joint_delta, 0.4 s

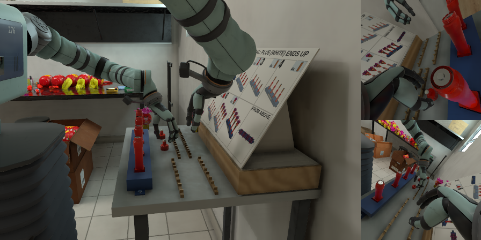R joints 111 43 -121 76 -25 59 92, 520 -70 932, -24 1 -97, 4 100 0, 30, tips 13 18 105, 18 60 105, 4 61 105. L joints 46 59 -53 114 67 -61 40, 470 151 823, 0 0 -100, -75 66 0, 37, tips 13 -15 105, 18 -64 106, 3 -64 105. Torso joints 230. Base. Camera 405 -629 1107, 14 95 -28, 99 -15 0

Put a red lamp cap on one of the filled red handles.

R500500500500500500500499t500499500i500499500m500500500 L474480493475459529482493t500495500i499504500m500504500 B500500500
